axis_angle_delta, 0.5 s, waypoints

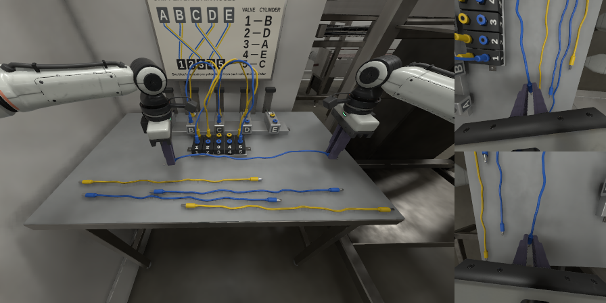R 531 -360 82, 1 -7 -100, 100 -8 1, 12. L 504 187 81, 3 8 -100, -97 -23 -5, 13. Base. Head 0 43. Camera 153 0 442, 73 0 -68, 0 -100 0

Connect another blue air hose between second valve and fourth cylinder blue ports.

right position: 4.5 4.5 4.4; rotation: 0.92 -0.16 -0.36 29.6; gripper: 0.7
left position: 1.0 -0.3 4.5; rotation: -0.72 -0.31 0.62 35.6; gripper: 0.7
base: 0.0 0.0 0.0
